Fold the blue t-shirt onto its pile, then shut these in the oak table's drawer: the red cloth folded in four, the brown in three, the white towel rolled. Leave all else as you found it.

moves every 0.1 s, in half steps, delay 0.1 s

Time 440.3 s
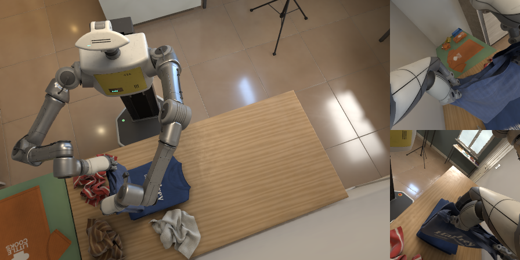C570 R401820320500600500595500532005t518547632i524569635m507567636r488564631e311815337 L415820277500600500595500533003t516467634i525449635m504447636r489448632e482754356

Rt503526487 Lt504464485
Rt503526487 Lt504464485
Rt503526487 Lt504464485
Rt503526487 Lt504464485
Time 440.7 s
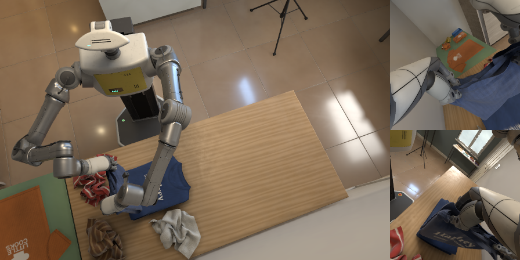C570 R401820320500600500595500532005t518547632i524569635m507567636r488564631e311815337 L415820277500600500595500533003t516467634i525449635m504447636r489448632e482754356

Rt503526487 Lt504464485
Rt503526487 Lt504464485
Rt503526487 Lt504464485
Rt503526487 Lt504464485
Rt503526487 Lt504464485
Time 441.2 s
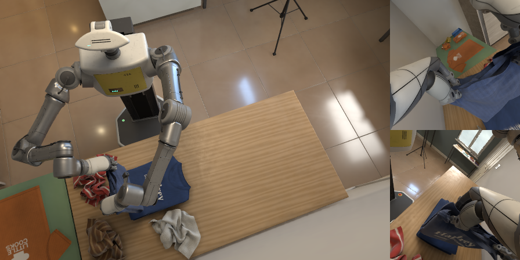C570 R401820320500600500595500532005t518547632i524569635m507567636r488564631e311815337 L415820277500600500595500533003t516467634i525449635m504447636r489448632e482754356

Rt503526487 Lt504464485
R496498502t503526487 L496498500t504464485
R486500496t503526487 L483500494t504464485
R479502493t503526487 L471504490t504464485
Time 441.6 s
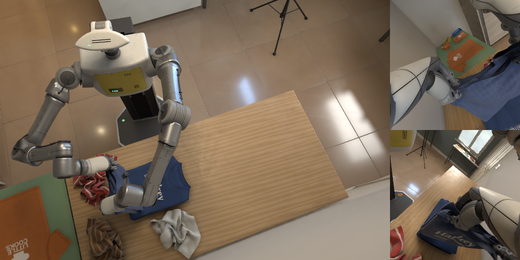C570 R401821319500600500595500533005t518547632i524569635m507567636r488564631e311815337 L414820277500600500595500533003t516467634i525449635m504447636r489448632e482754356

R477504491t503526487 L465504488t504464485
R477504491t503526487 L467504488t504464485
R479502493t503526487 L469502488t504464485
R486504496t503526487 L477506493498500502500t504464485
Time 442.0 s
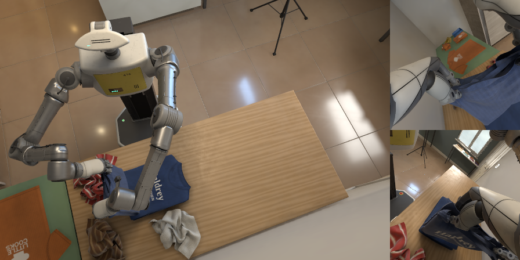C570 R395822317500600500595500532005t518547632i524569635m507567636r488563631e307816339 L406822274500600501595499532003t516467634i525449635m504447636r489448632e474758354

R496512502498500504500t503526487 L492514499498500504500t504464485
R505518505497500506500t503526487 L505518505498500504500t504464485
R509520505t503526487 L509520505498500504500t504464485
R507520505500500504500t503526487 L509520505497500506500t504464485
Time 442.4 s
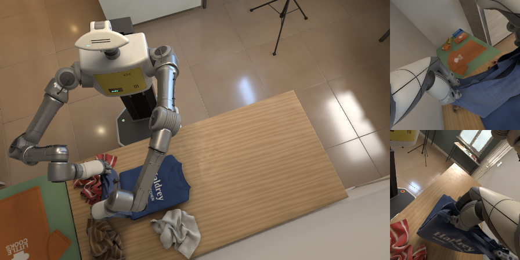C570 R394825316498600499595502532005t518547632i524569635m507567636r488563631e306817340 L404825273498600500595502532003t516467634i525449635m504447636r489448632e473761352

R505520505497500506500t503526487 L505520507497500506500t504464485
R511520507497500506500t503526487 L511520507497500506500t504464485
R521520513497500508500t503526486 L525518511497500508500t504464485
R531518514497500510500t503526486 L535518514497500510500t504464485
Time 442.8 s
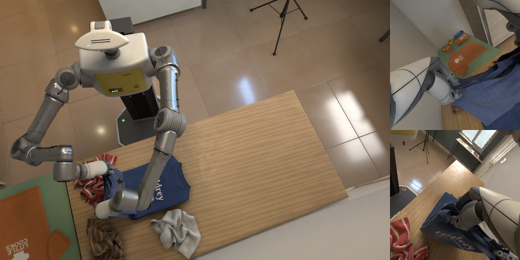C570 R396831317493600498594507532005t518547632i524569635m507567636r488563631e308819339 L406831274493600498594507532003t516467634i525449635m504447636r489448632e480764352

R535518514495500509500t503526486 L539520515497500510500t504464485
R533518514495500509500t503526486 L539520515497500510500t504464485
R529518513497500510500t503526487 L537520514497500510500t504464485
R529518513497500510500t503526486 L535520514497500510500t504464485
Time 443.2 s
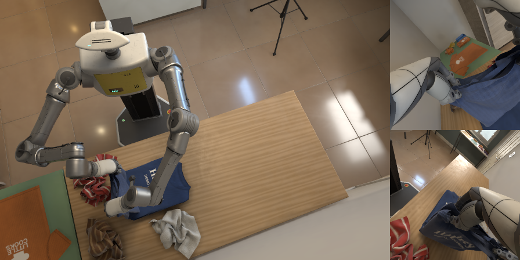C570 R402835319486599495594514532005t518546632i524569635m507567636r488563631e313819337 L413835276487599495594514532003t516467634i525449635m504447636r489448632e489766353

R531520514497498510500t503527486m499488495 L535520514497500510500t504464485
R533520514495500507500t503527486 L537520514497500510500t504464485
R537520514495500507500t503527486 L539520515497500510500t504464485
R536520516497500508500t503527486 L538522517497500510500t504464485
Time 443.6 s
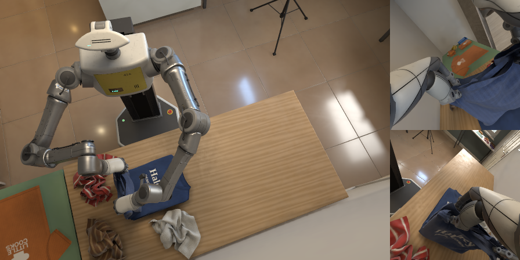C570 R408840321480598493592522532005t518546632i524569635m506566636r488563631e319820334 L420840278480598493592521532003t516467634i525448635m504447637r489448632e501771355

R534520516497500508500t503527486 L540522517497500510500t504464485
R534520516497500510500t503527486 L539522515497500510500t504464485
R535520514497500510500t503527486 L539522515497500508500t504464485
R535522514495500507500t503527486 L539522515497500508500t504464485
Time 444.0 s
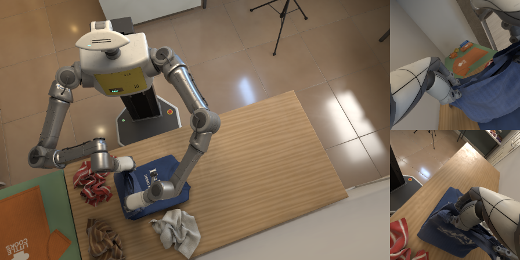C570 R416845324472596491590529531005t518546632i524568635m506566636r488563631e327821332 L428845281473596490591529531003t516467634i525448635m504446637r489448632e512779359

R534522516495500507500t503527486 L537520514497500510500t504464485
R534520516497500508500t503527486 L537520514497500510500t504464485
R535520514497500508500t503527486 L536522516497500508500t504464485e532534518
R533522514497500508500t503527486 L537524514497500508500t504464485e526534515
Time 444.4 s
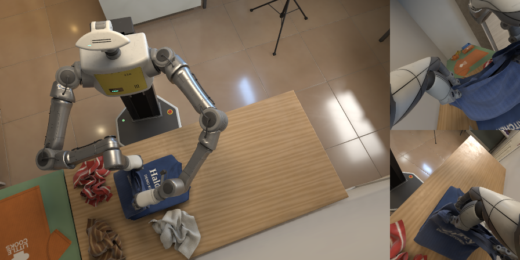C570 R423850326466594489588535531005t518546632i524568635m506566635r488563631e336822330 L436850284467594488589535530003t516466634i525448635m503446637r489448632e522786363

R532526516497500508500t503527486 L537526514499500510500t504464485
R534528516495500507500t503527486 L537528514497500510500t504465485
R535530514495500507500t503527486 L537532514497500508500t504465485
R535530514497500508500t503527486 L535530514497500508500t504465485
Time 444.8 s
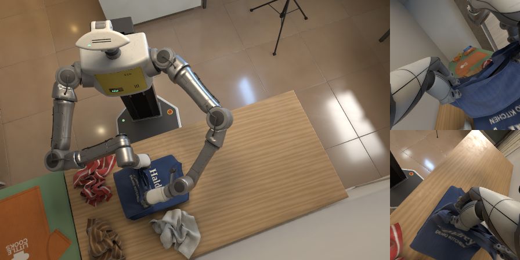C570 R431857329460590486586543529005t518546632i524568635m506566635r488563631e348824329 L446857287460591486586542529003t516466634i525448635m503446637r489448632e531796369

R533530514497500508500t503527486 L535530514497500510500t504465485
R533528514497500508500t503527486 L535530514497500510500t504465485
R534528516495500507500t503527486 L535530514497500508500t504465485
R534530516495498507500t503527486 L535530514497500508500t504465485
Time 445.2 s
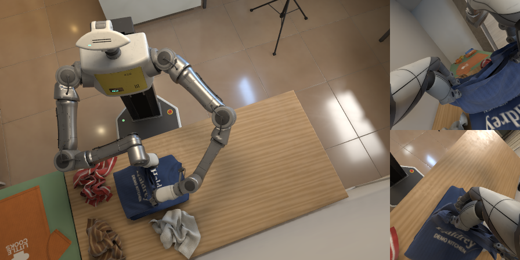C570 R438863331454588485583548529005t518546633i524568635m506566635r488563630e355825329 L452863289455588484583548529003t516466634i525448635m503446637r489448632e535803374

R533530514497498508500t503528486 L535530514497500508500t504465485
R533532514497500508500t503528486 L535532514497500508500t504465485
R533532514497500506500t503528486 L533532512497500508500t504465485
R531532514497500506500t503529486i499486495 L529532511497500508500t504466485
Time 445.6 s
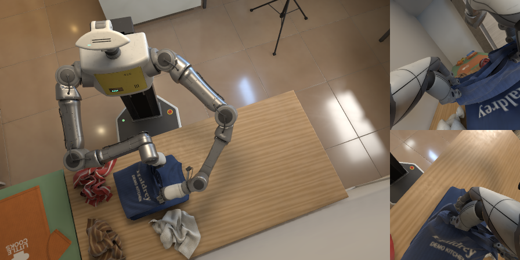C570 R445870334449584483579554528005t518545633i524567634m506565635r488562630e365826330 L460870292449584483580554527002t516465634i525447635m503446637r489447632e539811379

R527530511497500506500t503529486 L525532513497500506500t504465485
R525530513498500504500t503529486m500489496 L525530513499500506500t504465485
R525530513498500504500t503529486 L525530511499500506500t504465485
R527532511497500506500t503529485e537494506 L525532511497500506500t504466485
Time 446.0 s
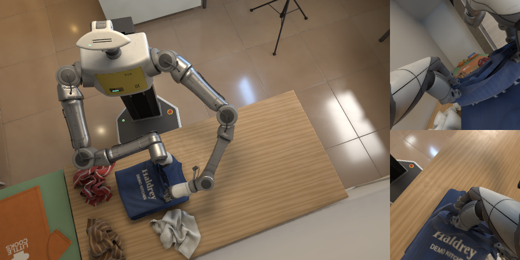C570 R451877336445581481577558527005t518545633i524567634m507565635r488562630e373829333 L466877294445581481577558527002t516465634i525447635m503446637r489447632e540818383

R527530511497500506500t503530485e540486505 L527532511497500506500t504466485
R525530511498500504500t503530485i498485494e533494508 L525528511498500504500t504466485
R519528508t503530485 L517526510t504466485
R515526510t503530485 L513526508t504466485
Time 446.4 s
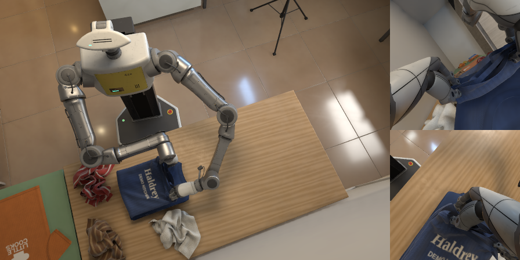C570 R457884338441578480574562526005t518545633i524567634m507565635r488562630e381827334 L472884296442579480575561525002t516465634i525447635m503446637r489447632e541825386

R513526510t503530485 L513526508500500500500t504466485
R511520507t503530485i499485495 L513520506t504466485
R505508505t503530485 L505510505t504466485
Rt503530485 Lt504466485
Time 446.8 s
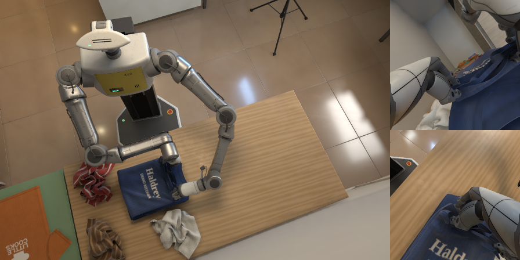C570 R460889339441579480574562526005t518545633i524567634m507565635r488562630e385830336 L475889297442579480574562525002t516465634i525447635m503446637r489447632e540828387

R498498502t503530485 Lt504466485
Rt503530485 Lt504466485
Rt503530485 Lt504466485
Rt503530485 Lt504466485
Rt503530485 L498498500t504466485
Rt503530485 Lt504466485
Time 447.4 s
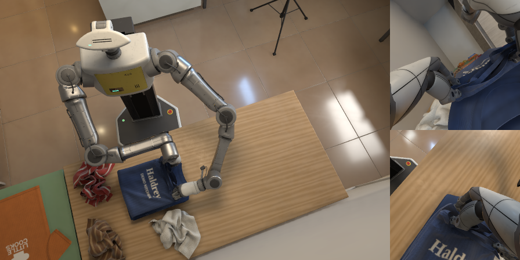C570 R461889339442579480575561526005t518545633i524567634m507565635r488562630e385830337 L475889297442579480575562525002t516465634i525447635m503446637r489447632e540828387

Rt503530485 Lt504466485
Rt503530485 Lt504466485
Rt503530485 Lt504466485
Rt503528486i499486495r501498500 Lt504467487i494519491m502513493
R502500504t503526488i499488496m499490496 L502498502t503470489i495517492m502512494
R505500505t502524489i499489496r500499500 L505498505t503472490m502511494
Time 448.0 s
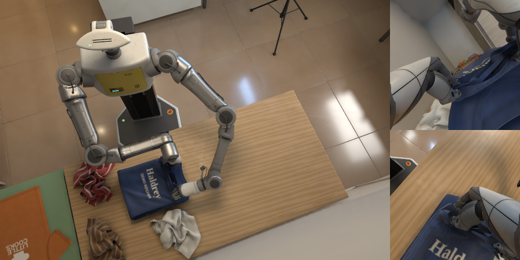C570 R461889339442579480575561526005t518545633i524567634m507565635r489562631e385830337 L475889297442579480575562525002t516465634i526448635m504446637r489447632e540828386

R507500505t502522490i499490496m499491496r500498499 L507500505t503473490i495515493
R507500505t502522491i499490497m500491497 L507500505t503475491
Rt501514494i500494498m500495498r500501500 Lt502481494i498508497m501504496r500496500
R500498504t499496499i500502500m500504499r500509501 L500498502t500496498i501492500m501490498r500485501
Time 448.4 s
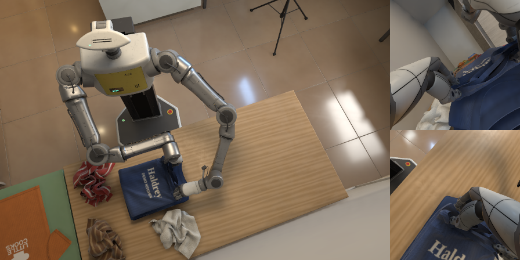C570 R463890340442579480574562526006t518544634i524567635m506565636r489563631e387830337 L477890298442579480575562525003t516465634i525446636m506445637r489446632e540828387

Rt497483501i501508501m500511500r500514501 Lt499508500i500481501m501484499r500482500
Rt497480501i501510501m500512500r500511500 Lt498511500i499478499m500481498r500482499
Rt497481501i501508501r500507500 Lt498513501i498481498m500485499
Rt499492500i500503500m500503500 Lt499506500i500491498m500492499r500493499
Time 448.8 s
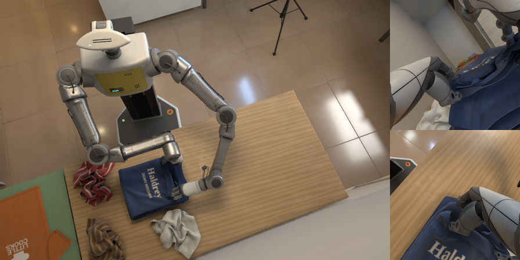C570 R463890340442579480575561526031t515528634i525575635m506576635r489575631e387830338 L477890298442579480575562525029t515472634i525427636m506427635r489427632e540828387

Rt500499500 Li500498500m500498500
Lt500499500i501502501
Lt500498500i500498501m500499500r500501500
Rt500501500 Lt501493500i500499500m500501500r500503500
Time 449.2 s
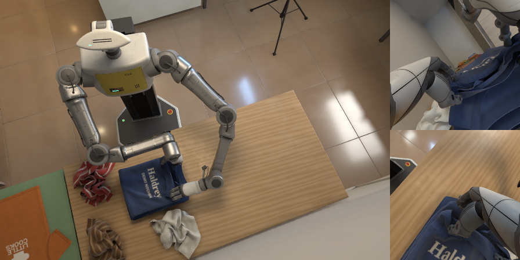C570 R463890340442579480575561526037t514524634i525577635m506577635r489577631e387830338 L477890298442579480575561525037t514476634i525423635m506423635r488423631e540828387

Lt501489498i500502499m500502499
Lt501489498i500504499
Lt500494499m500502500r500502500
R498498502500500498500 L498498504500500498500t499500500i500500501
